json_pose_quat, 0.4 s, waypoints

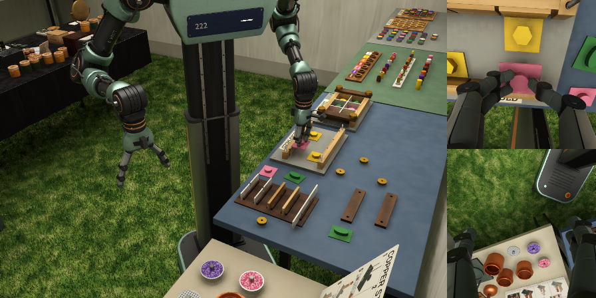R 268 -311 192, 0 0 -100, -38 92 0, 126, tips 0 -75 146, 12 74 147, -12 74 147. L 103 282 75, -3 3 -100, 68 -73 -4, 19, tips 0 17 145, 12 -18 146, -12 -19 146. Base. Camera 1248 -338 881, -81 22 -55, 29 96 -4
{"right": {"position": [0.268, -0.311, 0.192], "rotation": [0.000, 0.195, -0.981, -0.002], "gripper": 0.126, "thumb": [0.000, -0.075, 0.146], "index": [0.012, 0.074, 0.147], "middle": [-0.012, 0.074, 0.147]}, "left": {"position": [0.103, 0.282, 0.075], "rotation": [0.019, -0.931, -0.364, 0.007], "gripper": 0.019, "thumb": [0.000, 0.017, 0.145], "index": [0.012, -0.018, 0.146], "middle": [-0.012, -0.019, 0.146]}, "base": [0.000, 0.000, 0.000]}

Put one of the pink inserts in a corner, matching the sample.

{"right": {"position": [0.269, -0.310, 0.192]}, "left": {"position": [0.103, 0.284, 0.073], "rotation": [0.018, -0.931, -0.364, 0.009], "gripper": 0.003, "thumb": [0.000, 0.003, 0.139], "index": [0.012, -0.007, 0.142], "middle": [-0.012, -0.006, 0.141]}}
